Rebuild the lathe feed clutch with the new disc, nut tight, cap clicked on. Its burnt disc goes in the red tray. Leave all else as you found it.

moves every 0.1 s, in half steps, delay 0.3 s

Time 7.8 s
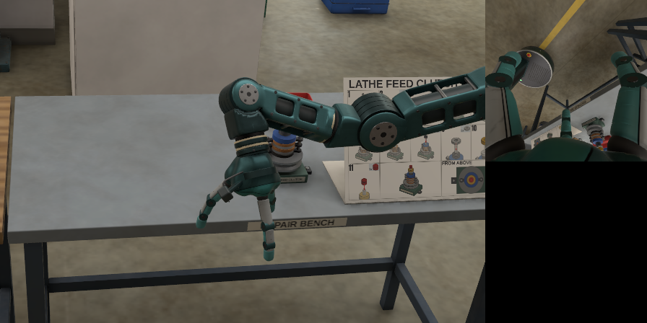C531 R523718555500600500455500589148t500416653i573542653m427542653e579673581

hold
R500496500
R500484500e500484500
R500468500e500468500
R500454500e500458500
R502450500e500456500
R500448500e500454500
R500454500e500456500
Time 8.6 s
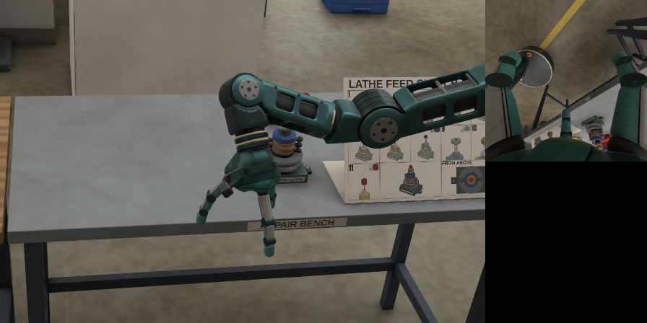C531 R522715555500600500455500589148t500416653i573542653m427542653e578669581

R500460502e500460500
R500460502e500460500
R500460500e500460500
R502462500e500462500
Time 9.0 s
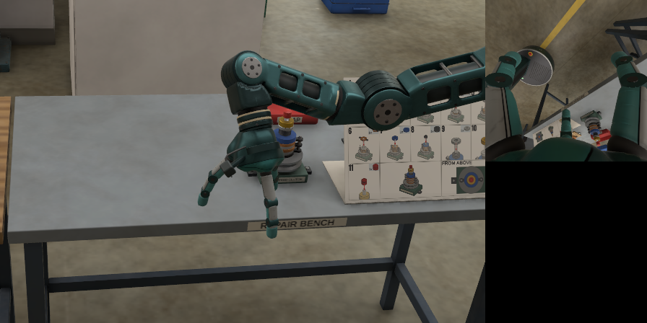C531 R522703555500600500455500589148t500416653i573542653m427542653e578658581

R502460500e500460500
R500458500e500458500
R500464500e500460500
R500476500e502466500
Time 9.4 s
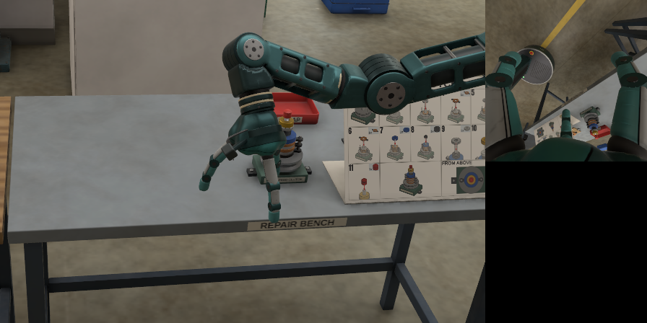C531 R523695555500600500455500589148t500416653i573542653m427542653e578650581

hold
hold
hold
hold
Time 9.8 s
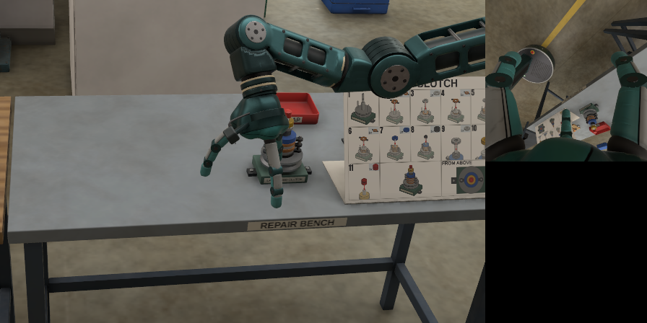C531 R522689555500600500455500589148t500416653i573542653m427542653e578644581

hold
B500500502
B500500512
B500500529
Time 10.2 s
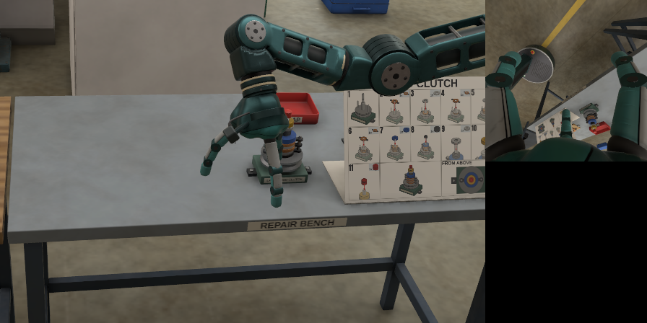C531 R522689555500600500455500589148t500416653i573542653m427542653e579643581

B500500547
R501500496 B500500560
R501500494 B500500567
B500500569
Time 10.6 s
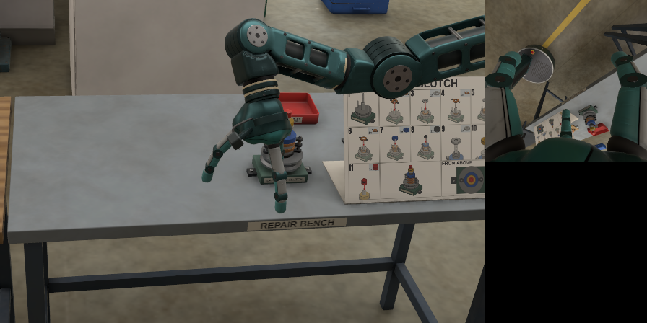C531 R524689545500600500448500586148t500416653i573542653m427542653e578643575

B500500565
B500500554
B500500540
B500500523
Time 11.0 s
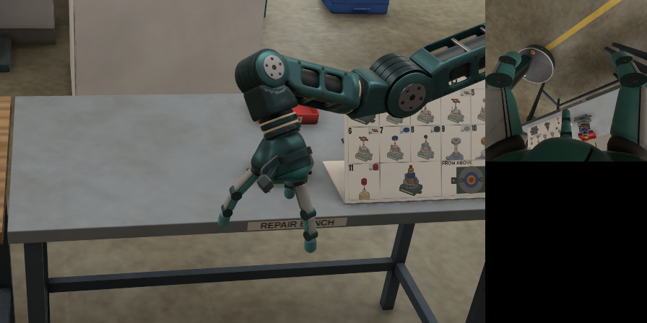C531 R533689517500600500433500574148t500416653i573542653m427542653e581643557

R499498504 B503500507
B512500499
R497500507 B526500498
B540500499
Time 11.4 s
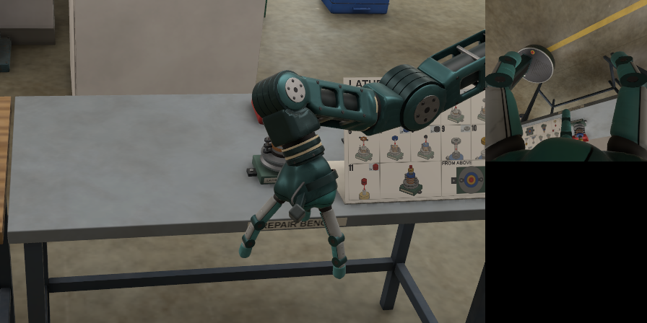C531 R539689506500600500427500568148t500416653i573542653m427542653e582643550

B551500500
B559500500
B563500500
B565500500
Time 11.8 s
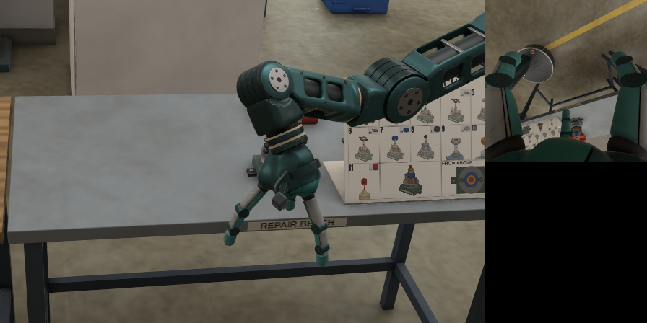C531 R528689517500600500427499569148t500416653i573542653m427542653e571643561

B563500500
B557500500
B549500500
B539500500
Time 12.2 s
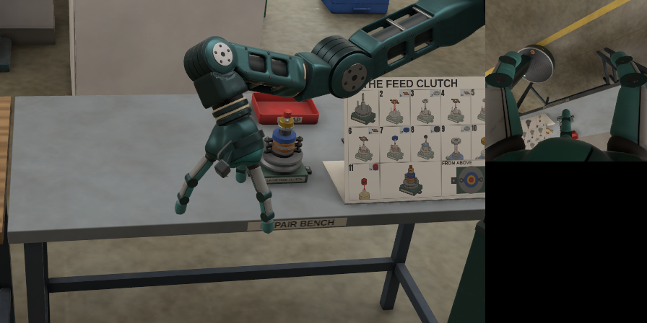C531 R508689536500600500427500569148t500416653i573542653m427542653e552643580

R505498495 B526500500
B512500500
hold
hold
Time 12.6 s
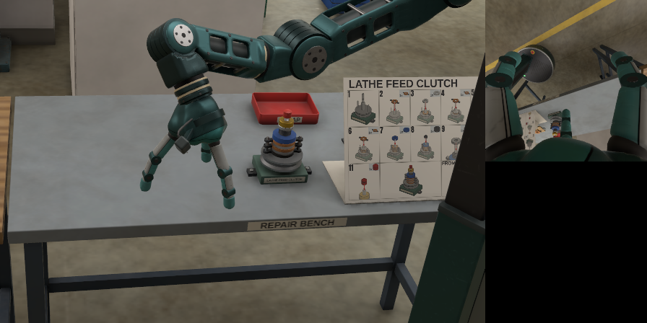C531 R495689549500600500427501569148t500416653i573542653m427542653e539643591

hold
hold
hold
hold
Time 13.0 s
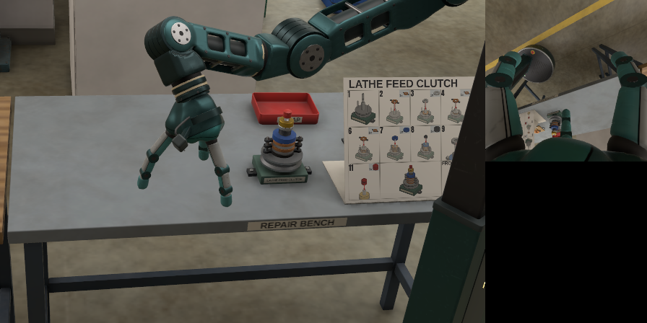C531 R496689547500600500427500569148t500416653i573542653m427542653e539643591

hold
hold
R493504516500508500500t500502500i498499500m502499500
R482510537500518500500t500508500i493496500m507496500
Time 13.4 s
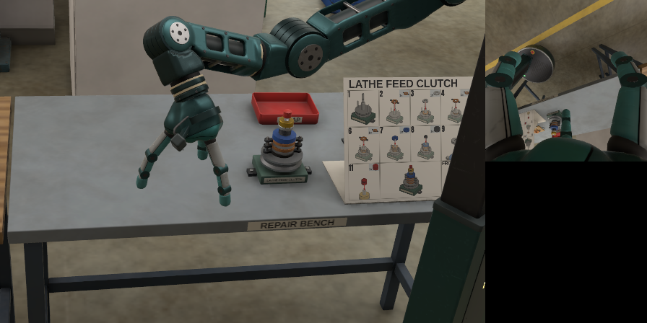C531 R495689548500600500427500569148t500416653i573542653m427542653e539643592

R468520565500530500500t500512500i490494500m510494500
R458524586500540500500t500511500i491495500m509495500
R459526598500544500500t500508500i491495500m509495500
R464526601500546500500t500505500i491495500m509495500
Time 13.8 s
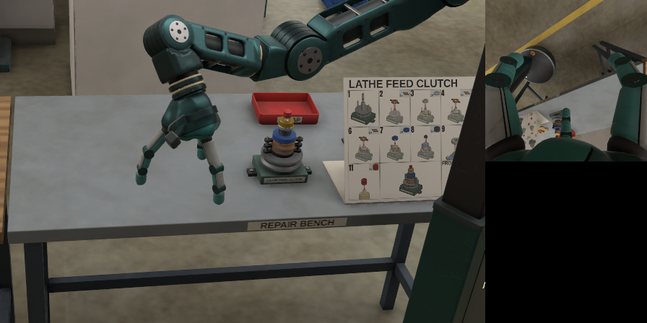C531 R492691555500600500436500577135t500424653i566538653m434538653e538647596

R472526601500546500500t500505500i491495500m509495500
R477526604500548500500t500506500i491495500m509495500
R484526606500548500500t500507500i491495500m509495500
R488526608500548502500t500508500i490494500m510494500
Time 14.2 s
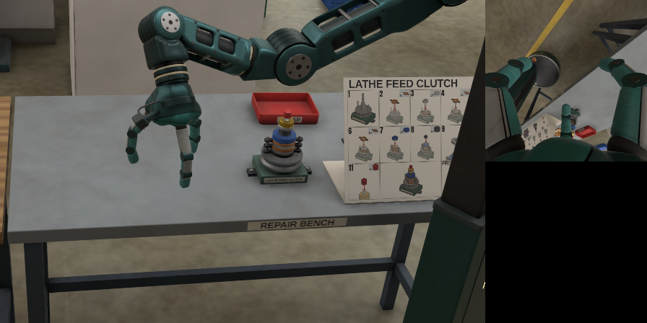C531 R484696573500600500461500592115t500432653i556532653m444532653e538655607

R495524608502548500500t500508500i490494500m510494500
R501522609502548500500t500508500i490494500m510494500
R511522608502548500500t500508500i490494500m510494500
R517522607500548502500t500508500i489494500m511494500
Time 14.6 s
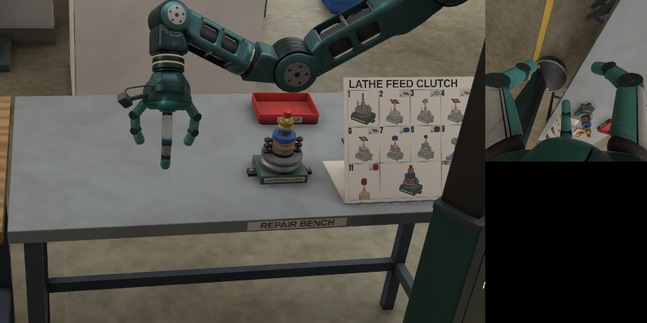C531 R481701595500600500495500600091t500441653i545526653m455526653e541665620

R523520606500548500500t500510500i489494500m511494500
R529518604502548500500t500512500i495497500m505497500
R536518602502548500500t500512500i495497500m505497500
R544518601500550500500t500513500
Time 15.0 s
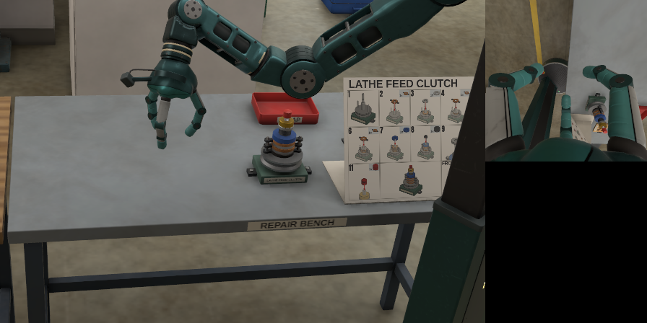C531 R484706621500600500534500594062t500453653i531518653m469518653e550676634

R551516597500550500500t500509497i486492495m514492495
R557514593502550500500t500502500i499499500m501499500
R564512588502550500500t500502500
R571512584502552500500t500501501i505503502m495503502
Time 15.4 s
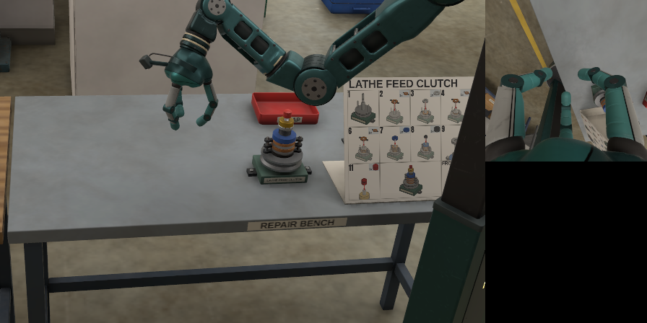C531 R492710642500600499565501576040t500469652i524514652m476514652e560684643

R578510578501552498500
R581508573500552498500
R588506568500552500500
R592504561502554500500
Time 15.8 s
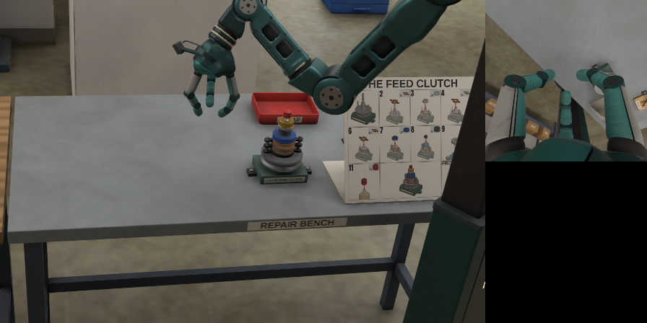C531 R507712660500600500588500547041t500470652i525514653m475514653e573691647

R596502551501554498500
R601500544501554498500
R600498534501552498500
R594496525500548498500
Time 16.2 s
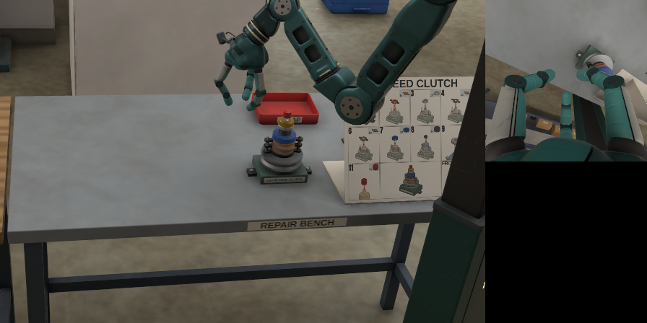C531 R526713673499600500600501510041t500471652i525514653m475514653e587696646

R575498515500538498500
R554502510501526498500
R530514505501514498500
R515524503501508498500
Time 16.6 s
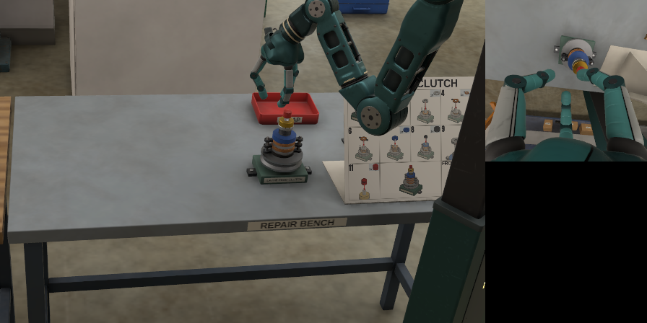C531 R545712679499600499597501475041t500471652i525514653m475514653e598699642

R506520501
hold
hold
hold
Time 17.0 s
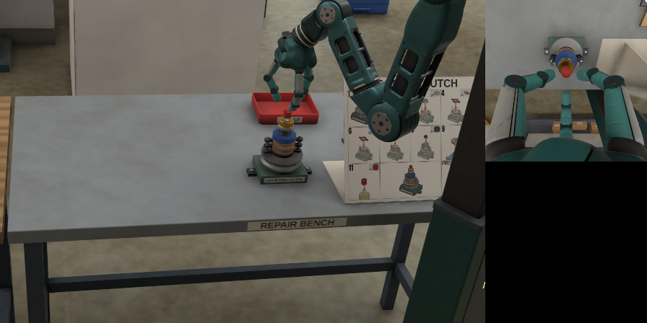C531 R549716680500600500595500468041t500471652i525514653m475514653e602700638

R498514500t500502500i499499500m501500500
R498528500t500508498i489494496m511494496
R500534500t500502500i498499500m502499500
R500532502t500506498i492496497m508495497
R500520502t500515494i483490491m517490491
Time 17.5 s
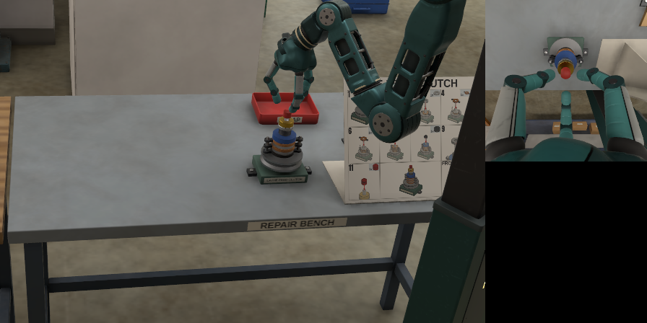C531 R549717680500600500595500468041t500471652i525514653m475514653e603700638

Rt500499501i502501501m498501501
R500500500i508504504m492505504
Rt500498501i501500501m499501501
Rt500515493i482489490m518489490
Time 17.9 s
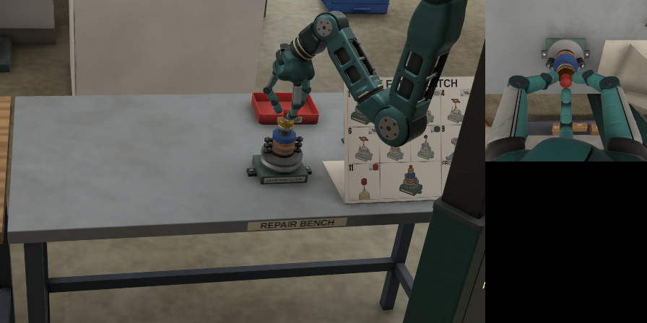C531 R549723680501600500595499468016t500483649i514508649m487508648e605701635

Rt500527486i468482478m532482478
Rt500495503i505503503m494503503
Rt500504499i492495496m508496497
Rt500516492i478488486m521488486
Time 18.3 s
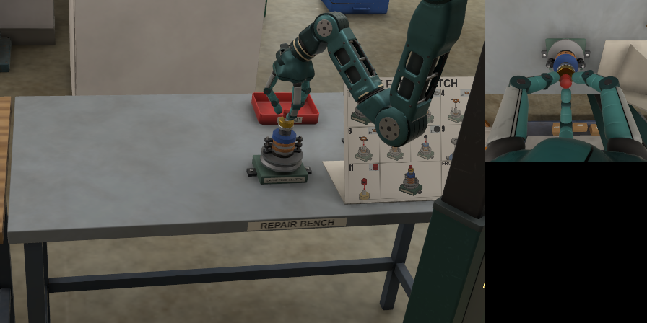C531 R549723680500600500595500468017t500482650i514508650m486508649e606701635

Rt500525484i469482474m531482475
Ri470483476
Rm529483476
Rt500523486
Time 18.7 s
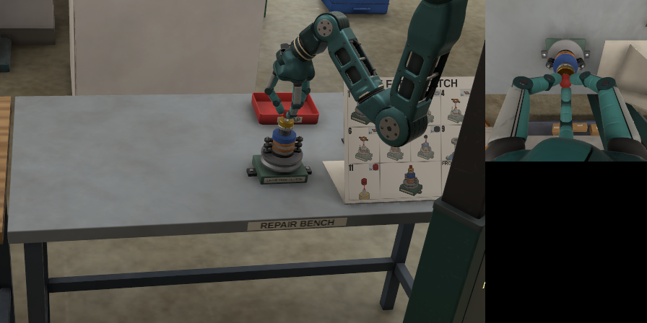C531 R549723680500600500595500468014t500483650i513507649m488507649e606701635

hold
R500498498
R500486498
R500472498
R500462498
R493466497
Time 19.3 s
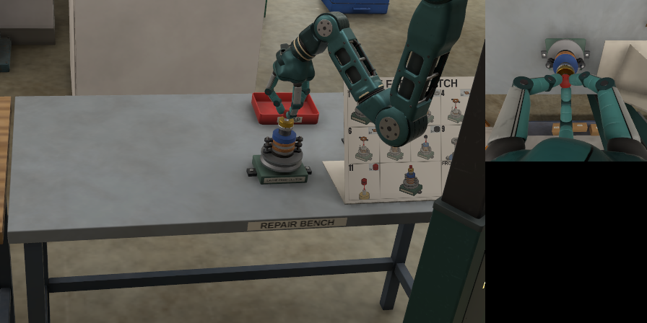C531 R550723680501600500595500468013t500484649i512507649m488507649e605701635

R474478494498496500500
R452490489498494500500
R428498482500492500500
R410500476500492500500
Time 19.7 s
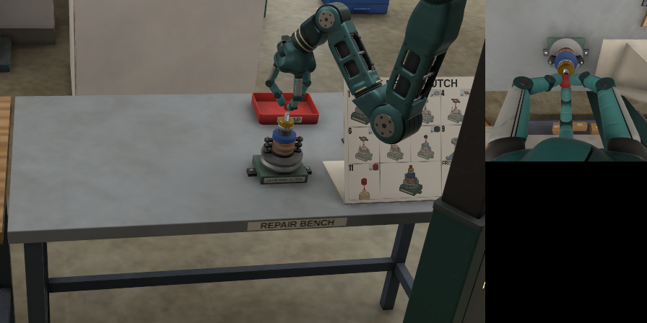C531 R549717679500600500595500468013t500484650i512507649m488507649e603700638

R399500472500490500500
R399500472500488500500
R397502473500488502500
R401508474500490502500
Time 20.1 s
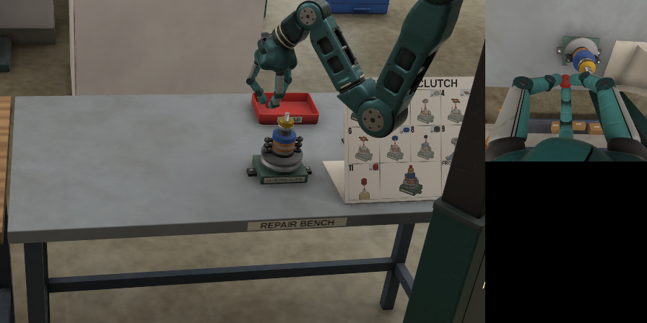C531 R533715675501600500597499474013t500484650i512507649m488507649e591698643

R410524476499490502500
R423542479499490502500
R443564485500490502500
R463582490500492502500
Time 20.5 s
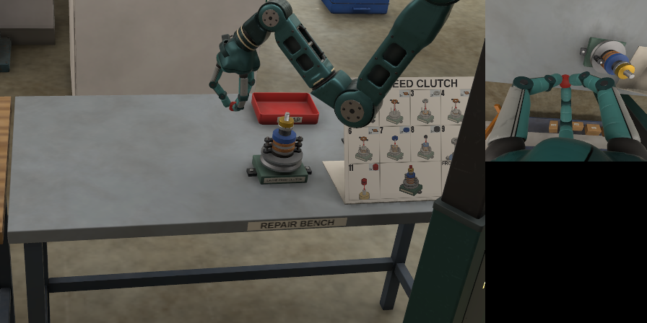C531 R512717669501600500598499482013t500484650i512507649m488507649e578694644

R481596496500494502500
R494604499500494502500
R502608501500494502500
R504606501500494502500
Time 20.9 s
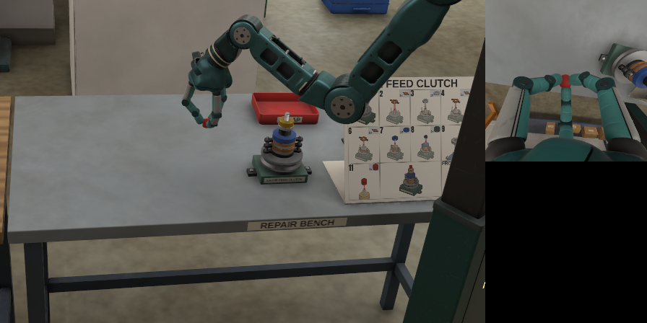C531 R500731666501600500599499488013t500484650i512507649m488507649e577693643

R502594501
R502578501500498502500
R503556503500498502500
R502536501
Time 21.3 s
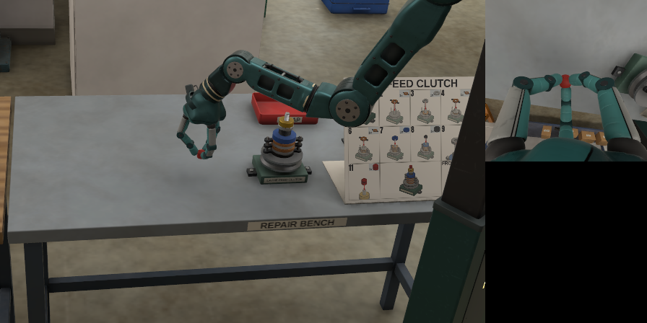C531 R500752666501600500600499493013t500484650i512507649m488507649e579694642

hold
R502504500
hold
hold
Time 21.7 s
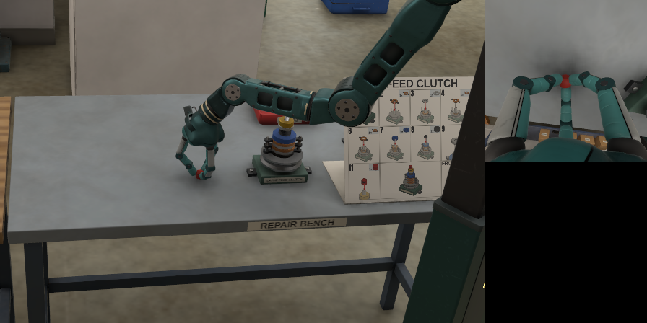C531 R500763666501600500600499494013t500484650i512507649m488507649e579694642

Rt500518490i477487484m523486483
Rt500506497i492495496m508495496
Rt500499500i501500500m500500501
Rt500499500m499500500
Rt500499499i501501499m499501499
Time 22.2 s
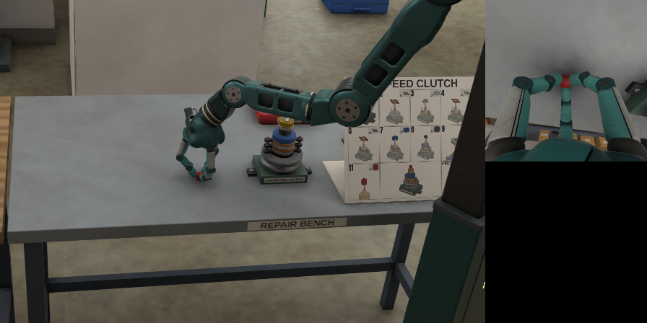C531 R500763666500600500600500494013t500484650i512507649m488507649e579694642

Rt500499500m499501499
Rt500499500i501501500
Rt500499500
R500498500t500498500i502501500m498501500
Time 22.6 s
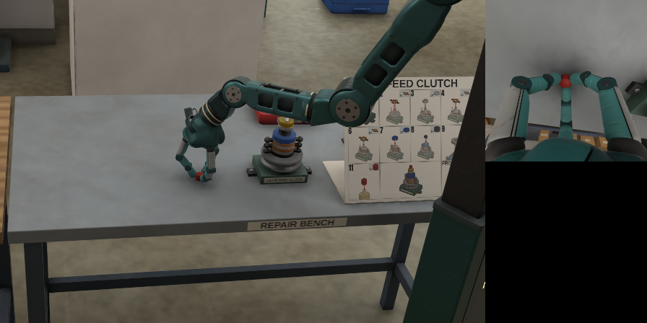C531 R500763666500600500600500494018t500481650i515508650m486508650e579694642

R500480500t500490501i510506501m490506501
R500456500500502500500t500489502i512507502m488507502
R498426500t500491502m490506502
R500404500500504500500i506503502
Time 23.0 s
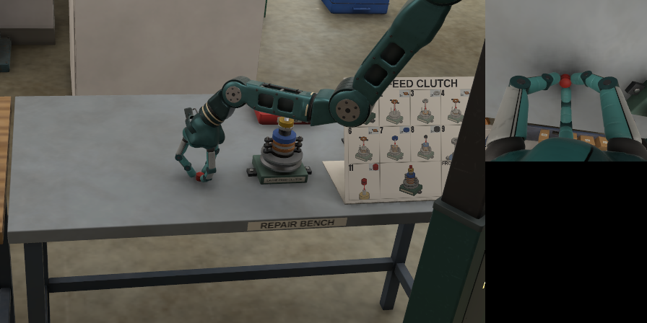C531 R500763666500600500600500494022t500479650i516509650m484509650e579694642

R500392500t500497501m497502501
R502388500500504498500i502501501
R509390502500506498500
R520396508500508498500
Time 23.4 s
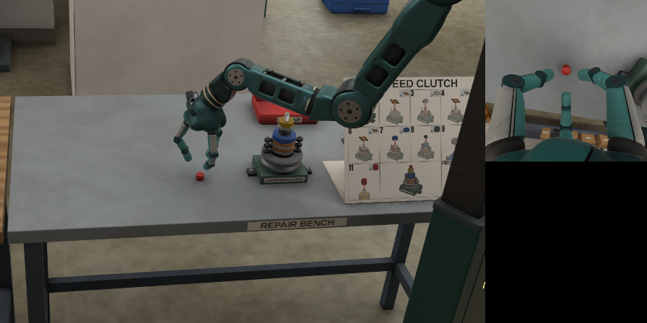C531 R500746666500600500600501492047t500468652i527516652m473516652e580695642

R542414515500510498500
R562434520500512498500
R584460527500516498500
R600480534500518498500
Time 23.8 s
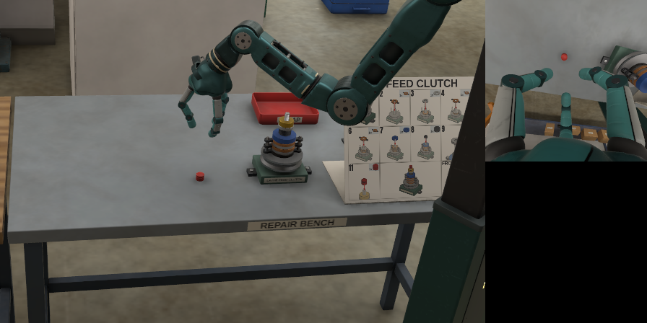C531 R503724667500600500599500487049t500467653i529516653m472516652e578694643

R609494534500520498500
R610498532500522498500
R609500528500526498500
R604502525500528498500
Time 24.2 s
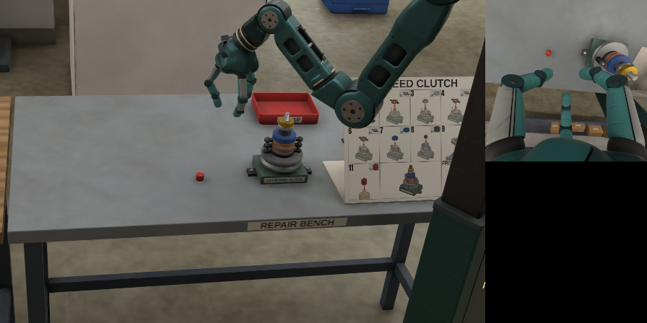C531 R521716673500600500597501476049t500467653i529516653m472516652e588697643

R584506517500524498500
R560514513500516498500
R532534507500510498500
R513552503
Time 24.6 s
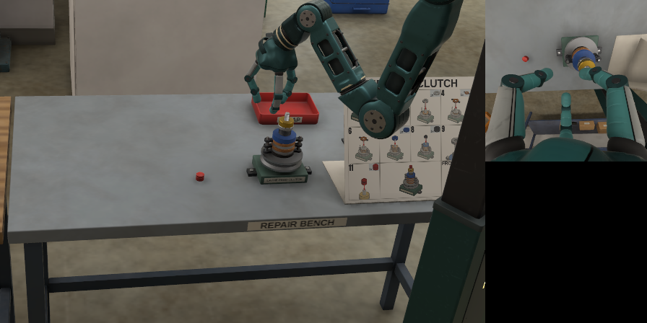C531 R543716679499600500591501458049t500467653i529516653m472516652e601700639

R502556501
R500548500
R500528500
hold
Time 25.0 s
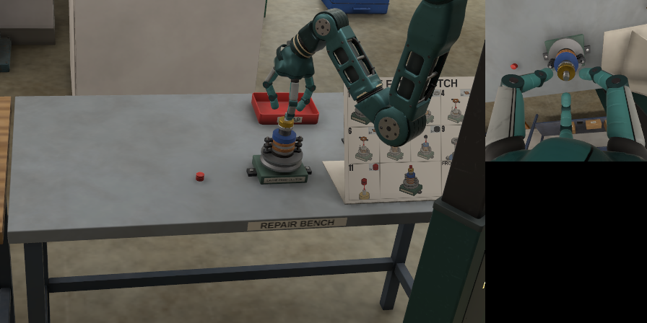C531 R549724680500600499588499453049t500467653i529516653m472516652e607701634

hold
R500500500t500503500i497499500m502499500
Rt500505500i495497500m504498500
Rt500505500
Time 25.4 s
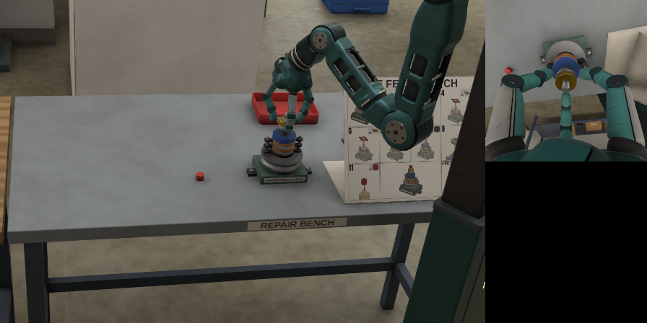C531 R549729680500600500588500453049t500467653i529516653m472516652e608701632

Rt500505500i495497500m504498500
Rt500505500i495497500m504498500
Rt500505500i495497500m504498500
Rt500501500i495497500m504498500
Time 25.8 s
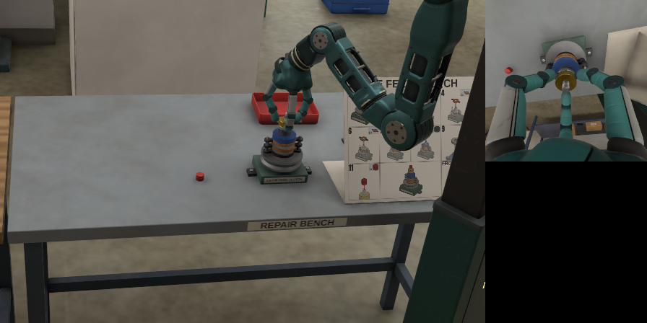C531 R549729680500600500588500453040t500472653i524514653m475514652e608701632

Ri500500499m504498500
Ri500500499m504498500
Rt500508497i490494496m507496497
Rt500519492i477486488m519489489
